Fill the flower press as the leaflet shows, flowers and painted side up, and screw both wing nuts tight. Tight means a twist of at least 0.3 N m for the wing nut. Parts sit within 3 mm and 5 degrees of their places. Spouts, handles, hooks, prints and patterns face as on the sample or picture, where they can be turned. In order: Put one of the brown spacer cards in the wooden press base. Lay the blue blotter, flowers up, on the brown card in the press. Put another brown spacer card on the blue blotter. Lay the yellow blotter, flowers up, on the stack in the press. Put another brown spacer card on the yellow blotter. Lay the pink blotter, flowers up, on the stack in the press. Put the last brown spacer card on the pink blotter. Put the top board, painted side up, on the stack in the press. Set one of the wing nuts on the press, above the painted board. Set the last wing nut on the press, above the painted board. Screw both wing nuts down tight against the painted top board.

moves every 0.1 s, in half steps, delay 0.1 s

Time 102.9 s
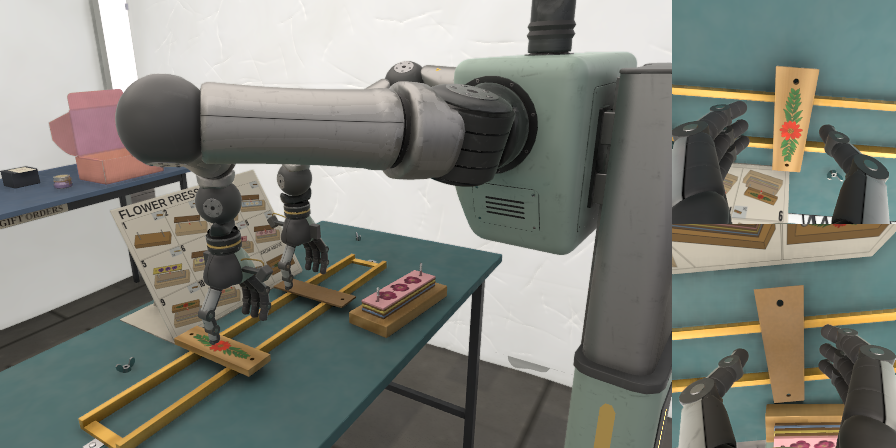C519 R476622523503600503557496582083t500448645i523550647m500549647r477549647e540518540 L449617457502600504443504418083t500551645i523450647m500450647r477450646e455516387

R504498500500498500500 L491516494
L497506497
hold
hold
hold
hold
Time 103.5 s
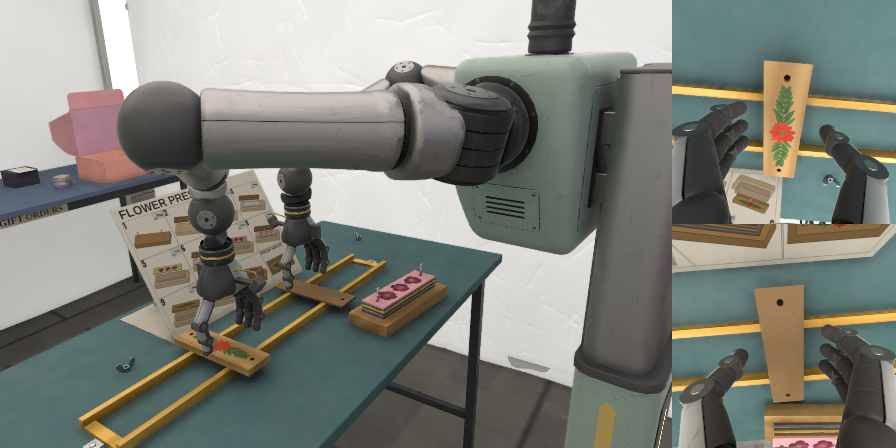C519 R476622523503600503556496583083t500448645i523550647m500549647r477549647e540518540 L447620456502600504443504418083t500551645i523450647m500450647r477450646e455518387

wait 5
L504498502
R506498502 L505498504
hold
L506496502
R504498502
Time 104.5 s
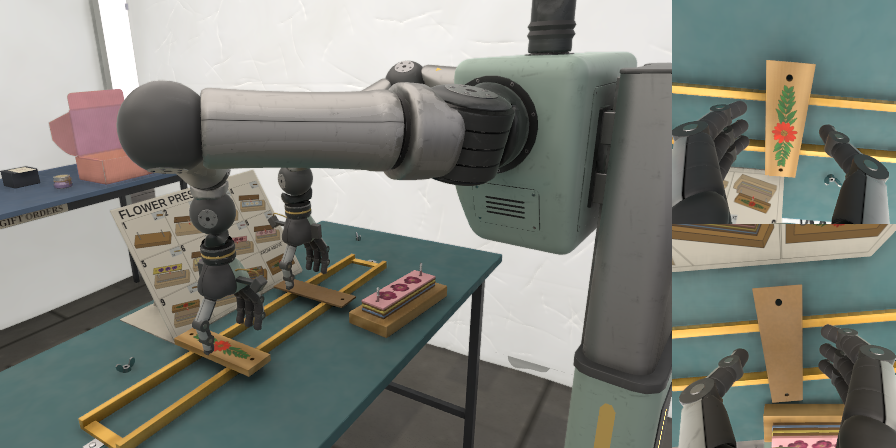C519 R477622524503600503556496583083t500448645i523550647m500549647r477549647e540518541 L447620456502600504443504418083t500551645i523450647m500450647r477450646e455518387

L503498499
Rt500503500m500499500r500499500
R508504497t500507500i500496500m500496500r500496500
R515510491m500495500r500495500
R520516487500502500500t500504500i500496500m500495500r500495500
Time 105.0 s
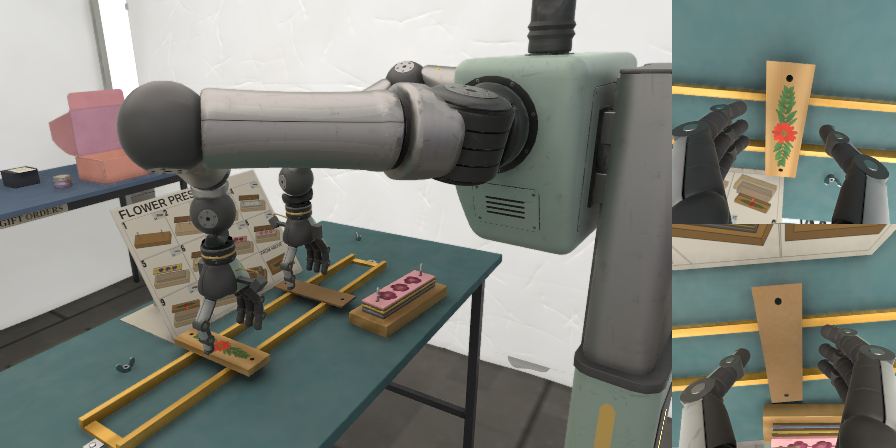C519 R478624523503600503556496583076t500453645i523547647m500547647r477547647e540518541 L447620456502600504443504418083t500551645i523450647m500450647r477450646e455518387

R522522487i500495500m500495500r500495500
R516524492
R508522497t500501500i500496500
R505516498t500502500
R504508500t500499500i500499500m500499500r500499500
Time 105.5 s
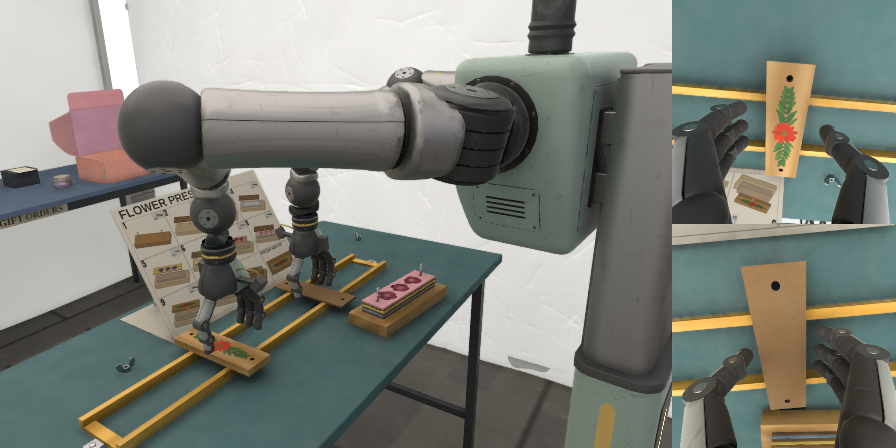C519 R481630521503600503557496582070t500455645i523542647m500542647r477542647e540522542 L447620456502600504443504418083t500551645i523450647m500450647r477450646e455518387

R502502501t500504500i500497500m500497500r500497500
Rt500502500i500499500m500499500r500499500
Rt500504500i500498500m500498500r500498500
Rt500501500i500501500m500501500r500501500
Ri500499500m500499500r500499500
Rt500503500i500496500m500496500r500496500
R504500502t500505500i500495500m500495500r500495500
Ri500495500m500495500r500495500
